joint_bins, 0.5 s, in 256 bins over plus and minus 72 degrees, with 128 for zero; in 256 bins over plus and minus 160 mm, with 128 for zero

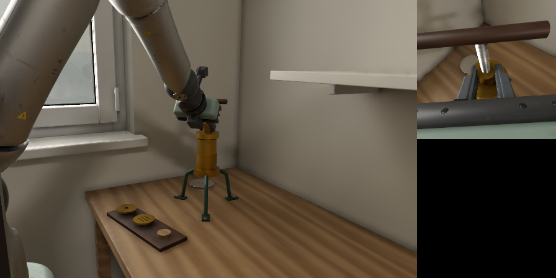R joints 122 27 62 116 56 -4 98, 303 -544 240, 54 -62 -58, -75 -66 0, 24. Torso joints 530. Base. Camera -499 -80 411, 84 -49 -22, -50 -86 2

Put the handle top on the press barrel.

129 132 131 129 126 124 128 0 128 128 128 128
